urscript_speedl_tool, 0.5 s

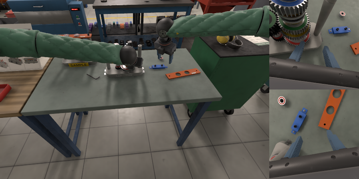R 185 444 688, 18 96 21, 75 0 -66, 69. L 3 468 663, 17 71 68, 97 0 -25, 52. Base. Head -6 45. Camera 575, 0 72 69, 100 0 0

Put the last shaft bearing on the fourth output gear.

speedl(in_tool([0.115, 0.131, 0.139, -0.13, -0.37, 0.72]), a=5) # right
rq_move(96) # right
speedl(in_tool([0.077, 0.143, 0.076, 0.00, 0.00, 0.00]), a=5) # left
rq_move(134) # left
set_base([0.000, 0.000, 0.000])
set_head([0.00, 0.00])
